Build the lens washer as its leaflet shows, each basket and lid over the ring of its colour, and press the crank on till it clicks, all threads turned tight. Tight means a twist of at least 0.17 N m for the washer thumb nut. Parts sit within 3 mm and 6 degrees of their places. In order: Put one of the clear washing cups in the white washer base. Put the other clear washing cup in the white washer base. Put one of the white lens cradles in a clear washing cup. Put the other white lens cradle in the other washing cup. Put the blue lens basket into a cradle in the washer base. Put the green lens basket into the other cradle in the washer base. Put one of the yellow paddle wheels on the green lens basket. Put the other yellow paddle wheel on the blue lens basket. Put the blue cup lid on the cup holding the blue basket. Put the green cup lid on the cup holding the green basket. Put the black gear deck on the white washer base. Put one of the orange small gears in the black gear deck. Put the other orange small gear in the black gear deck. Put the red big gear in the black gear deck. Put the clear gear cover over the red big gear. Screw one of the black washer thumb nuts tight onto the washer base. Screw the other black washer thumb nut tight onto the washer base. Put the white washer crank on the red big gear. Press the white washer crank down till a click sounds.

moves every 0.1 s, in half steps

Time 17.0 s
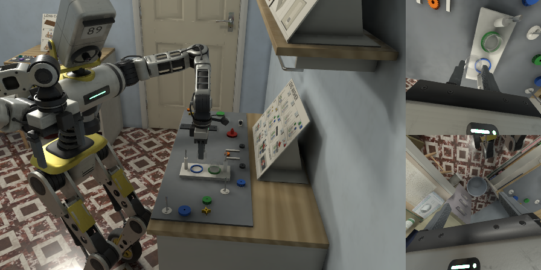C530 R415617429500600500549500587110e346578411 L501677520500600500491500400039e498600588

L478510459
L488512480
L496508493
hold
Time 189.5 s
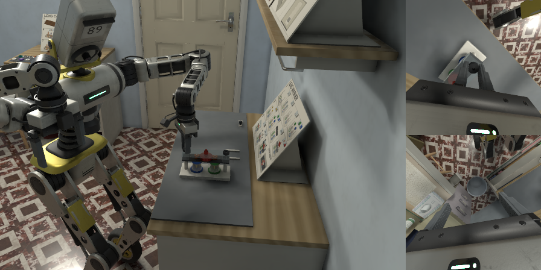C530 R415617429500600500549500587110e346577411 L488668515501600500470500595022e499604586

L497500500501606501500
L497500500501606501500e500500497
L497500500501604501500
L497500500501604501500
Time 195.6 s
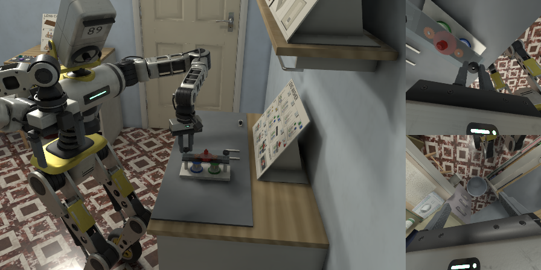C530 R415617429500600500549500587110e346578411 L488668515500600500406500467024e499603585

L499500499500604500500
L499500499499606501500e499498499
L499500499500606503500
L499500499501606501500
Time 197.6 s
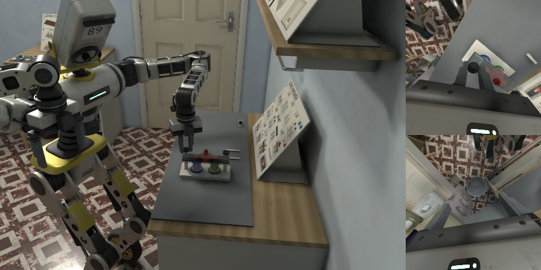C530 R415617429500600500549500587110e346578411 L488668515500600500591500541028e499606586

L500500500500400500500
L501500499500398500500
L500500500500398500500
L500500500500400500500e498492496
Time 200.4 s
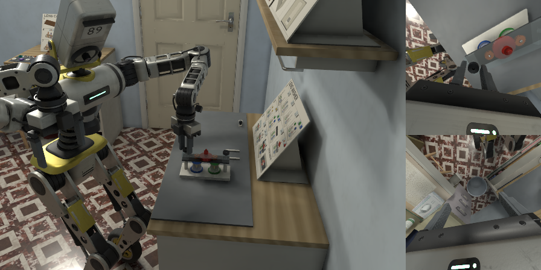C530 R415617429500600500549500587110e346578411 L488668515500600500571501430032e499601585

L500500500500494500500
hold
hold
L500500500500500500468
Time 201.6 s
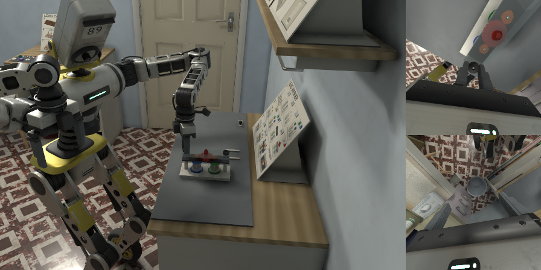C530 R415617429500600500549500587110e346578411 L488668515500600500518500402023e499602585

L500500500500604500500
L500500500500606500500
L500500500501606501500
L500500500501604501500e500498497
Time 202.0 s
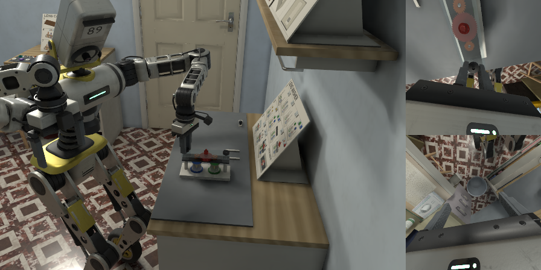C530 R415617429500600500549500587110e346578411 L488668515500600500441500419023e499603585

L500500500500604500500
L499500499500606500500
L499500499500606500500
L499500499500606500500e500498497
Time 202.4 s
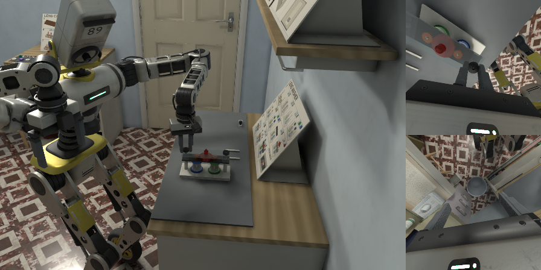C530 R415617429500600500549500587110e346578411 L488668515500600500401500486022e499603586

L499500499500606500500
L499500499500604500500
L499500499500604500500
L499500499501606501500
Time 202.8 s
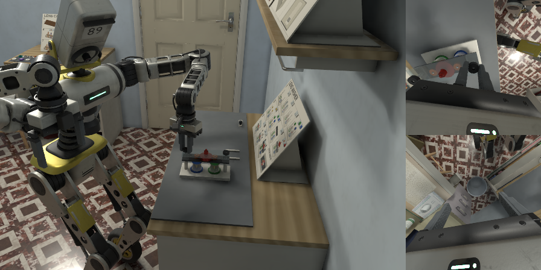C530 R415617429500600500549500587110e346578411 L488668515500600500421500562022e499604586

L499500499501606501500e501500499
L499500499500606500500
L499500499500606500500
L497500500501604501500e500498497
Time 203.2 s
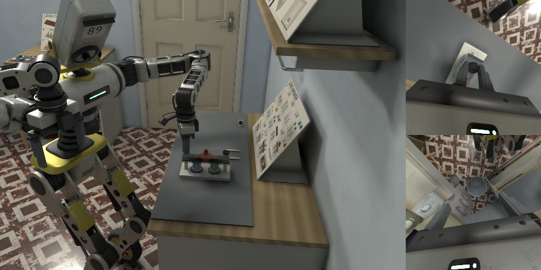C530 R415617429500600500549500587110e346578411 L488668515501600500490500600022e499605585

L497500500501604501500
L497500500501606501500
L497500500501606501500
L497500500501604501500
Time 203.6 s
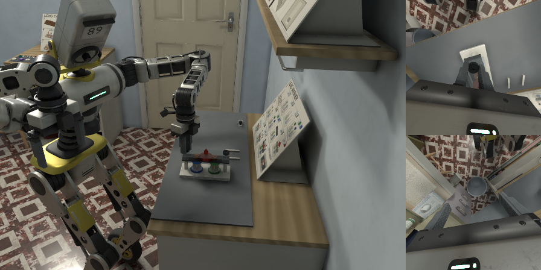C530 R415617429500600500549500587110e346578411 L488669515501600500565500576022e499605586

L497500500501604501500e500496497
L497500500501598501500
L497500500501562501500
hold
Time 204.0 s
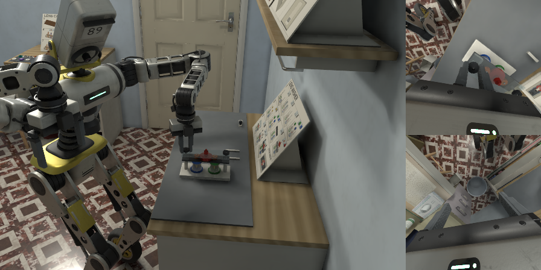C530 R415617429500600500549500587110e346578411 L488669515500600500596500529022e499605586

hold
hold
L499500501501456501510
L499500501501414501500
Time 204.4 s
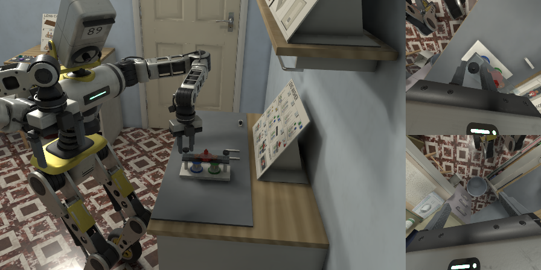C530 R415617429500600500549500587110e346578411 L488669515500600500587500549032e499605586

L500500500501400499500
L500500500501398499500e500492497
L500500500500398500500
L500500500500400500500
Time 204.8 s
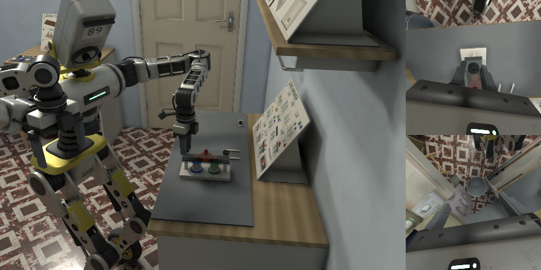C530 R415617429500600500549500587110e346578411 L488668515500600501528499596032e499604585

L500500500500400500500
L500500500499400499500
L500500500499400499500e499492499
L500500500500398500500
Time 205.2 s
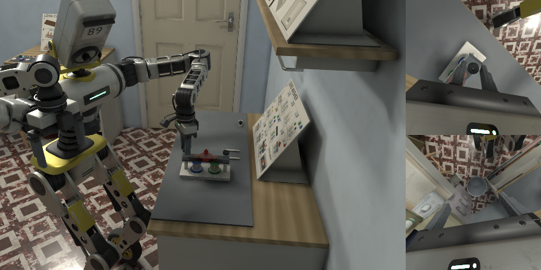C530 R415617429500600500549500587110e346578411 L488668515500600500453500588032e499604585

L500500500500398500500
L500500500500400500500
L500500500500400500500
L500500500500400500500e500494500
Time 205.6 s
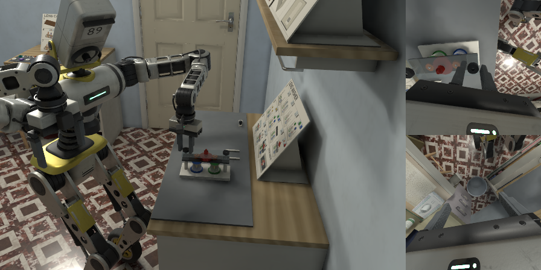C530 R415617429500600500549500587110e346578411 L487669515500600500405500530032e499604585

L500500500500400500500
L500500500501400499500
L500500500501398499500
L500500500499398499500e499494501
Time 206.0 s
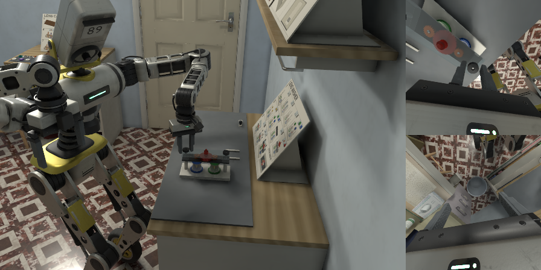C530 R415617429500600500549500587110e346578411 L488668515500600501411500455032e499603585

L500500500499400499500
L500500500500400500500
L500500500500400500500
L500500500500400500500e499490499
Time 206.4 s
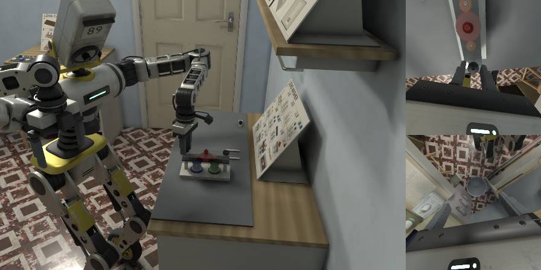C530 R415617429500600500549500587110e346578411 L488669515500600500458500409032e499603585

L500500500500400500500
L500500500500400500500
L500500500500398500500
L500500500501402499500
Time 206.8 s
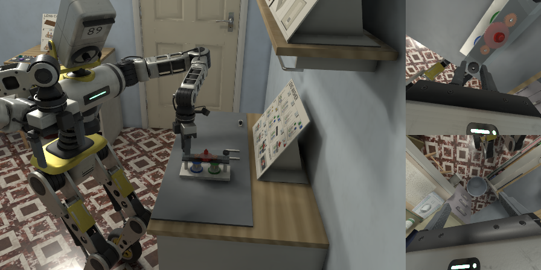C530 R415617429500600500549500587110e346578411 L488669515500600500543500410032e499602585

L500500500501424499500
L500500500500448500500
L500500500500468500500
L500500500500484500500
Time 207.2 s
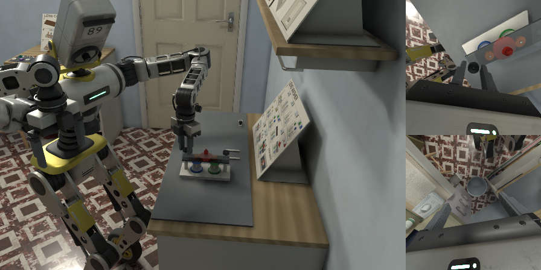C530 R415617429500600500549500587110e346578411 L488669515500600501572500430032e499602585

L500500500500494500500
hold
hold
L500500500500500500468
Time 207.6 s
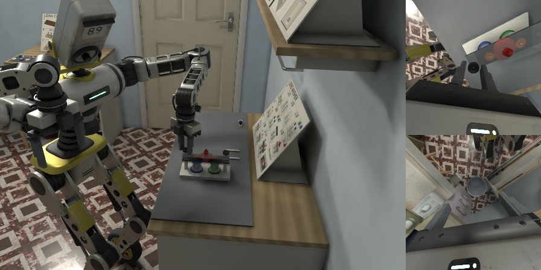C530 R415617429500600500549500587110e346578411 L488669515500600501573500432028e499602585

hold
hold
hold
L500500500500508500500
L500500500500546500500e500496500
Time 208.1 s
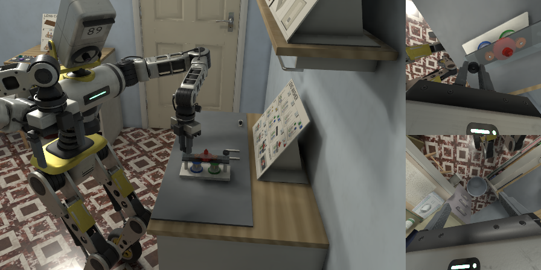C530 R415617429500600500549500587110e346578411 L488669515500600501571500430024e499602585

L500500500500586500500
L500500500500604500500
L500500500500606500500
L500500500501608501500e500496500
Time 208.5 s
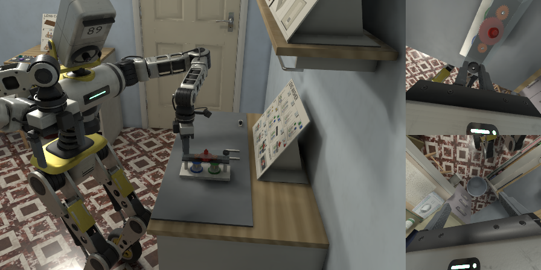C530 R415617429500600500549500587110e346578411 L488669515500600500507500400024e499603585

L500500500501608501500
L500500500500606500500
L500500500500606500500
L500500500500608500500
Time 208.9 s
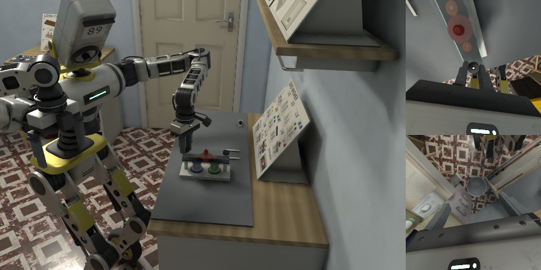C530 R415617429500600500549500587110e346578411 L488669515500600500432500427024e499603585

L500500497501608501500e501500496
L500500497501606501500
L499500499499606501500
L499500499499608501500
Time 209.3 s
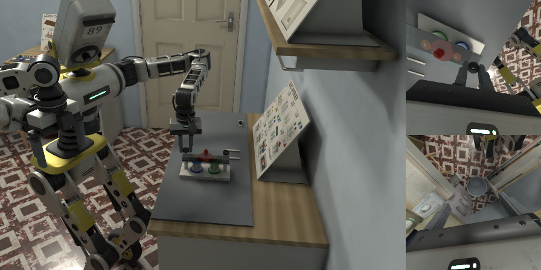C530 R415617429500600500549500587110e346578411 L488669515500600501400500500024e499604585

L499500499499608501500e499496499
L499500499500608503500
L499500499501608501500
L499500499501606501500
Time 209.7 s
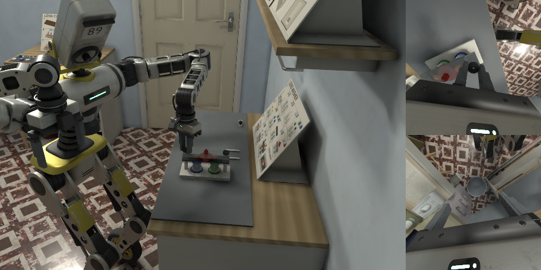C530 R415617429500600500549500587110e346578411 L488669515500600500433500574024e499604585

L499500499501606501500
L499500499501608501500e501502499
L497500500501608501500
L497500500501606501500
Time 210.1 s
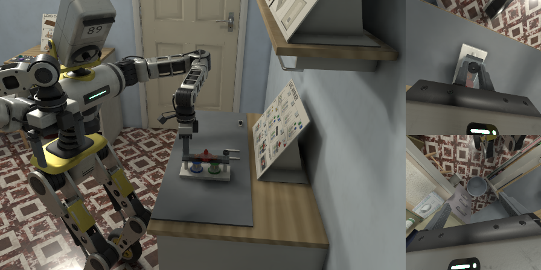C530 R415617429500600500549500587110e346577411 L488669515501600500498500600024e499605586

L497500500501606501500e500498497
L497500500501608501500
L497500500501608501500
L497500500501608501500
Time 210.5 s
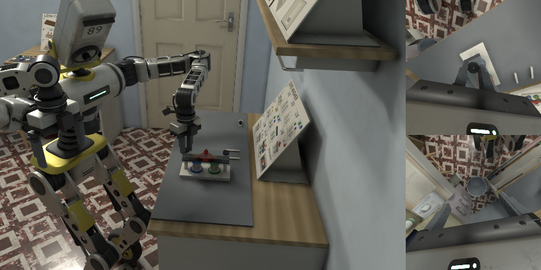C530 R415617429500600500549500587110e346578411 L488669515500600500571500570024e499605586

L497500500501602501500
L500500500500476500500
hold
hold
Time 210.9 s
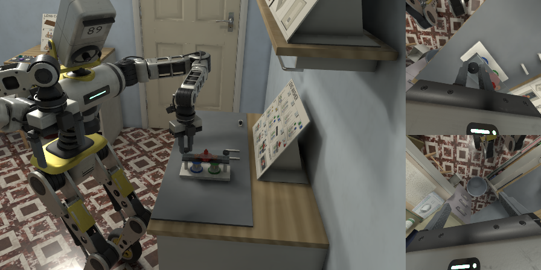C530 R415617429500600500549500587110e346578411 L488669515500600501584500554023e500606586

hold
hold
L501500499497514500500
L501500499497526500500
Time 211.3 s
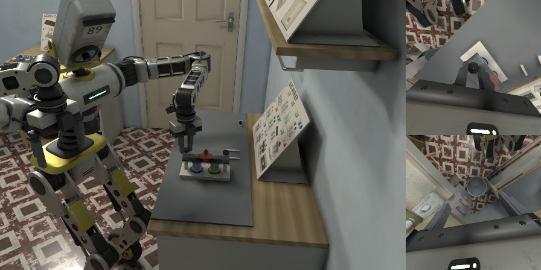C530 R415617429500600500549500587110e346578411 L488669515500600500586500551023e500606586

L500500500499520499500
hold
hold
L500500500501454501510e500488497
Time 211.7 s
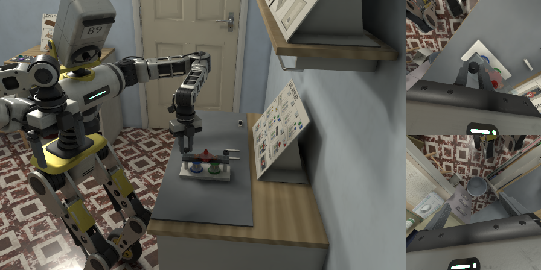C530 R415617429500600500549500587110e346578411 L488669515500600499590500544022e499606586

L500500500501408501500
L500500500501392501500
L499500501500396500500
L500500500500418500500
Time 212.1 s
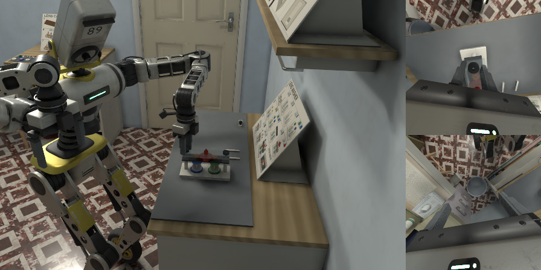C530 R415617429500600500549500587110e346578411 L488669515500600500536500593032e499605586

L500500500500446500500
L500500500500468500500
L500500500500484500500
L500500500500494500500
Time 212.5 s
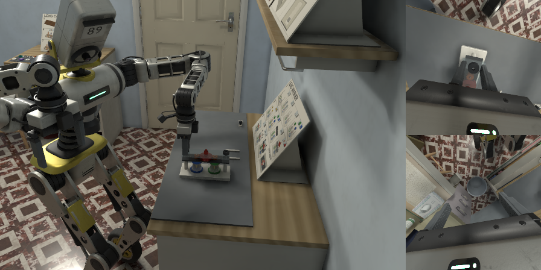C530 R415617429500600500549500587110e346578411 L488669515500600500509500600032e500606586

hold
hold
L500500500500500500468
hold
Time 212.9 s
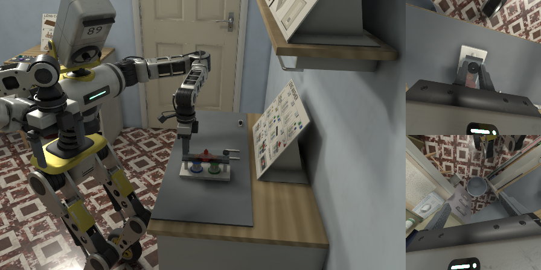C530 R415617429500600500549500587110e346578411 L488669515500600500507500600024e500606586

hold
hold
L500500500500506500500
L500500500500534500500
